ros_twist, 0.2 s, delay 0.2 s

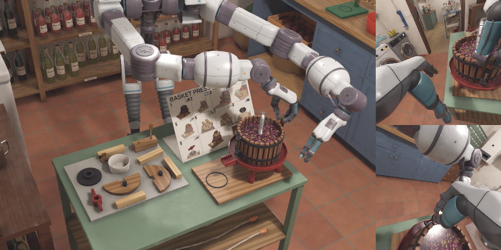R 671 447 249, 3 3 -100, 42 91 3, 3, tips 22 45 153, 30 67 154, 6 69 154. L 802 531 181, -22 -16 -96, -66 75 3, 119, tips 21 14 152, 30 -130 154, 6 -130 154. Base. Camera 2112 -333 1449, -76 20 -62, 23 97 3

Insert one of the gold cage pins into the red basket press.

right_twist: {linear: {x: 0.000, y: 0.000, z: -0.004}, angular: {x: 0.00, y: 0.00, z: 0.00}}
right_gripper: {position: 0.005}
right_thumb: {thumb_x: 0.000, thumb_y: -0.023, thumb_z: 0.005}
right_index: {index_x: 0.000, index_y: 0.019, index_z: 0.003}
right_middle: {middle_x: -0.002, middle_y: 0.021, middle_z: 0.006}
left_twist: {linear: {x: 0.000, y: 0.000, z: 0.000}, angular: {x: 0.00, y: 0.00, z: 0.00}}
left_gripper: {position: 0.119}
left_thumb: {thumb_x: 0.000, thumb_y: 0.000, thumb_z: 0.000}
left_index: {index_x: 0.000, index_y: 0.000, index_z: 0.000}
left_middle: {middle_x: 0.000, middle_y: 0.000, middle_z: 0.000}
cmd_vel: {linear: {x: 0.000, y: 0.000}, angular: {z: 0.00}}
